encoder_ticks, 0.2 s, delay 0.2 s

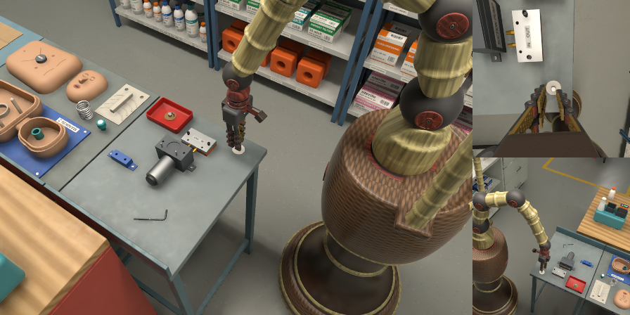R joints -2 12 47 98 0 23 13, 494 18 59, 1 0 -100, -17 -99 0, 23. Torso joints 290. Base. Camera 198 716 1017, 23 -54 -81, -92 -39 -1
2022,2182,2579,3168,2043,2305,2191,23,290,0,0,2048

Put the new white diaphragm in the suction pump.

2023,2188,2581,3165,2044,2302,2189,23,290,0,0,2048
